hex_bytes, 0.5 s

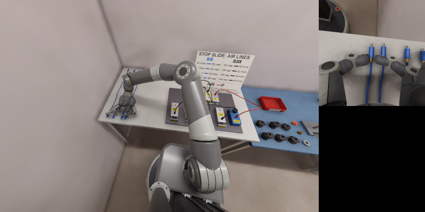R -253 717 369, -21 81 -55, -98 -16 13, 10, tips 0 -17 157, 30 125 157, 0 16 160, -30 124 157. Base. Head 13 57. Camera 1545, 0 84 54, 100 0 0

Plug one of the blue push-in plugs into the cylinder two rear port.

800800800800800800FFF8008227EA8007FC8108007A17DD8007F0810800800800800800
